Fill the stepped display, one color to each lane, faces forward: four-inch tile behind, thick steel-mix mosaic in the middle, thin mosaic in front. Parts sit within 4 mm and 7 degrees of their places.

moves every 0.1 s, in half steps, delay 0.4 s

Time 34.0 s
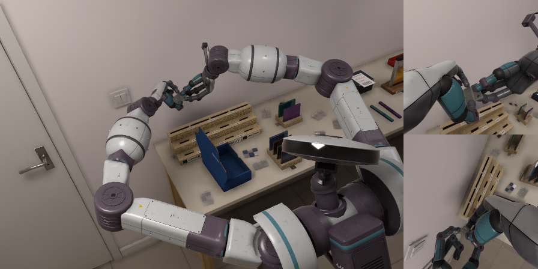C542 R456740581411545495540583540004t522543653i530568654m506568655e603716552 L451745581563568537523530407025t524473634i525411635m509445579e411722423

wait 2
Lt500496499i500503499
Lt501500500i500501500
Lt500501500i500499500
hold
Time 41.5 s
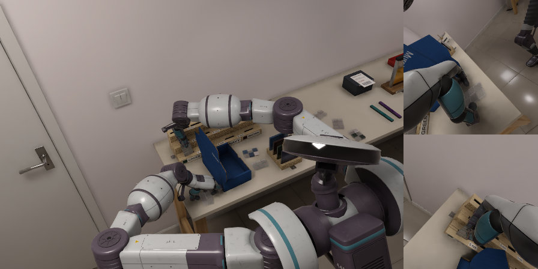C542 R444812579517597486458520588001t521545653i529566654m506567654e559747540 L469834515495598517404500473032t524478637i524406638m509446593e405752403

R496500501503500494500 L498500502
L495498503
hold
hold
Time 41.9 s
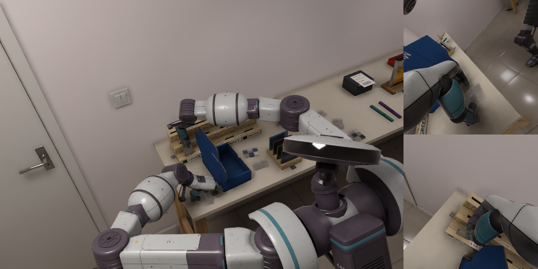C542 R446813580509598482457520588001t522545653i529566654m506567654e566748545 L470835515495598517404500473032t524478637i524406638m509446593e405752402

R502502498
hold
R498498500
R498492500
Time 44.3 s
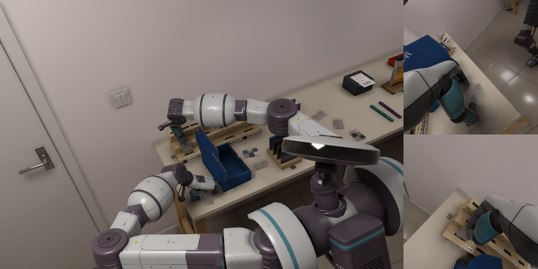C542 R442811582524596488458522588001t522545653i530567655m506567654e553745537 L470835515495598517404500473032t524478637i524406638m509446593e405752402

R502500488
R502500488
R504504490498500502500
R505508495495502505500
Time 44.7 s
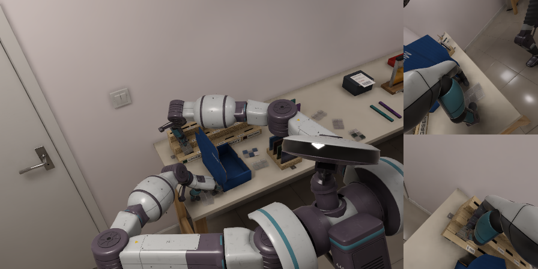C542 R442812582523596488458521588001t522545653i530567655m506567654e554746537 L470835515495598517404500473032t524478637i524406638m509446593e405752402

R508512499495502509500
R510516500495502509500
R510518500495502509500
R496502501500500498500t502515495i500490496m500497499
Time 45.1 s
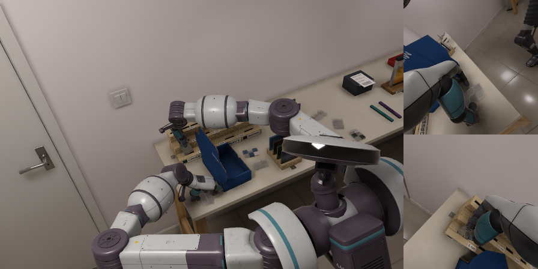C542 R443812580522597488457521588001t523545653i530567655m506566654e555746538 L470835515495598517404500473032t524478637i524406638m509446593e405752402

hold
hold
hold
hold
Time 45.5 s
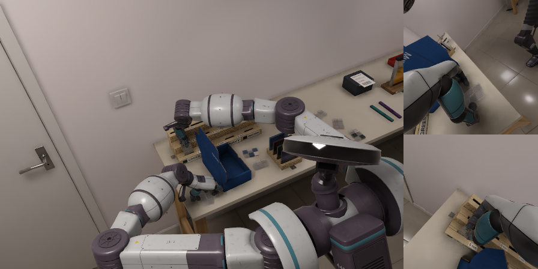C542 R445812580516598485458520588001t522545653i530566655m506566654e561748542 L470835515495598517404500473032t524478637i524406638m509446593e405752402

hold
R500492500
R500484500m501495497
R500480500
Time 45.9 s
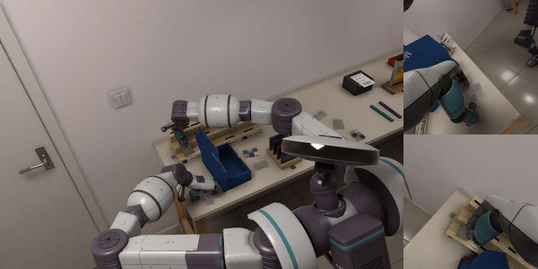C542 R443812580519597486458521588001t522545653i531566655m506567654e559747540 L470835515495598517404500473032t524478637i524406638m509446593e405752402

R500484500
R500490500
hold
hold
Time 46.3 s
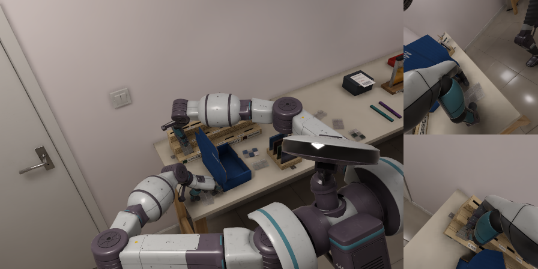C542 R444810580518597486458521588001t522545653i531566655m506567654e559747540 L470835515495598517404500473032t524478637i524406638m509446593e405752402

hold
R497502504500500498500
R493502507503500494500
R491502509503500494500
R491502507503498494500
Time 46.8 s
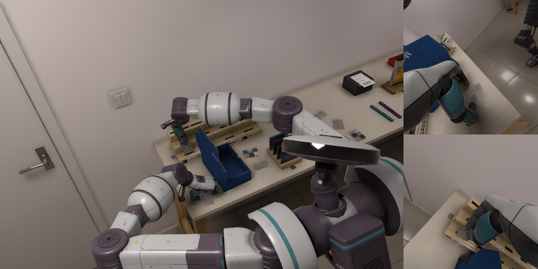C542 R444809580518597486458521588001t522545653i531566655m506567654e559746540 L470835515495598517404500473032t524478637i524406638m509446593e405752402

R495506507
R497508504500500498500
R500510502
R500510502
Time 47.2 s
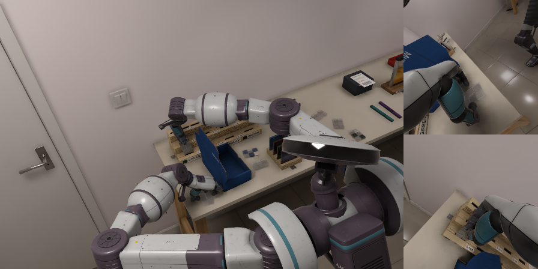C542 R442809582522597487458521588001t522545653i531566655m506567654e555746538 L470835515495598517404500473032t524478637i524406638m509446593e405752402

R500508500502500500500
R501502494
R504498490
R504498488
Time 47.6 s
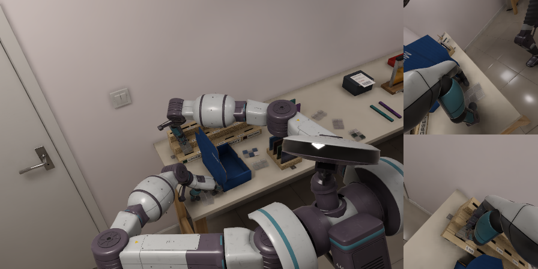C542 R442811582523596488458522588001t522545653i531566655m506567654e553746536 L470835515495598517404500473032t524478637i524406638m509446593e405752402

R502500488
R502500490498500502500
R505504495497502504500
R508506499497502508500e520500515
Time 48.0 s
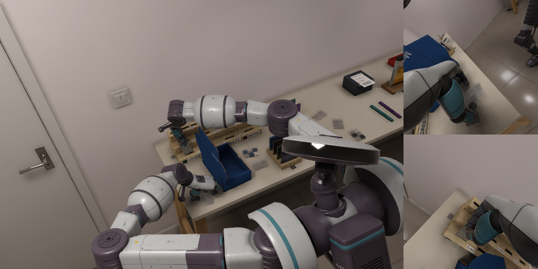C542 R442812581523597488458521588001t522545653i531566655m506567654e554747537 L470835515495598517404500473032t524478637i524406638m509446593e405752402

R510508500495502509500
R512508500495502509500
R510510500494504511500
R510512502494504511500
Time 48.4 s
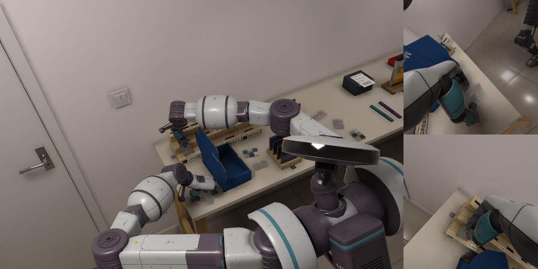C542 R443812579521597487458521589001t522545653i531566655m506567654e556747538 L470835515495598517404500473032t524478637i524406638m509446593e405752402

R512514502494504511500
R510516500495502509500
R508518499495502507500
R498500502500500498500
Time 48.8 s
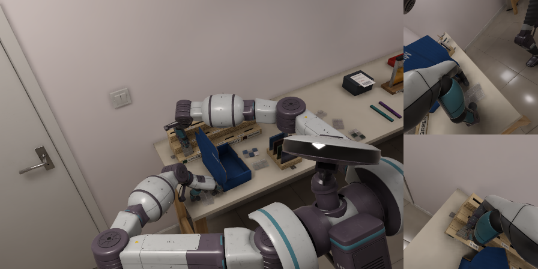C542 R445813580513598484459520589001t522545653i531566655m506567654e562748542 L470835515495598517404500473032t524478637i524406638m509446593e405752402

hold
hold
hold
hold
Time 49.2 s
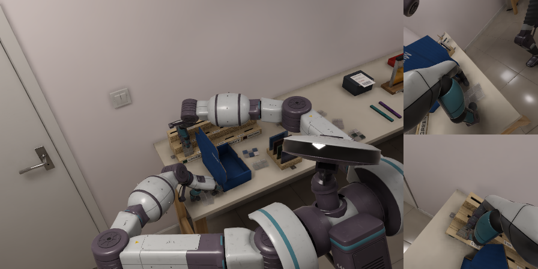C542 R446813580506598481459520589001t522545653i531566654m506567654e569751546 L470835515495598517404500473032t524478637i524406638m509446593e405752402

hold
R500496500
R500490500
R500484500
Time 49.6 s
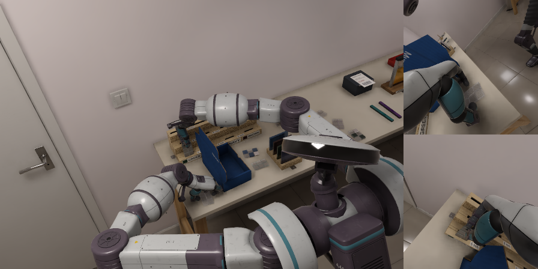C542 R446813580508598481459520589001t522545653i531566655m506567654e567750545 L470835515495598517404500473032t524478637i524406638m509446593e405752402

R500484500
hold
hold
hold
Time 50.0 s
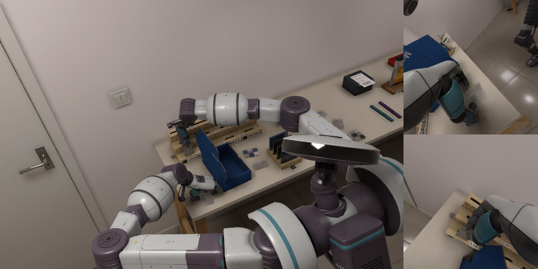C542 R446812580508598482459520589001t522545653i531566655m506567654e567750545 L470835515495598517404500473032t524478637i524406638m509446593e405752402

R496498499500500498500
R493498503503498494500
R489496504505498491500
R487498504506498489500
